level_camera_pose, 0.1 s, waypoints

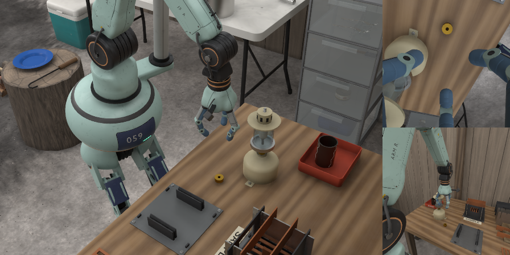R 44 789 962, 1 100 1, -64 0 77, 60, tips 0 -38 147, 33 19 147, -32 19 146. Base. Camera 989, -3 63 78, 100 4 0
R511697491501600501436500577060t500500500i500500500m500500500 B500500500

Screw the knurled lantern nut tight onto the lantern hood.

R511716490500600500441500580060
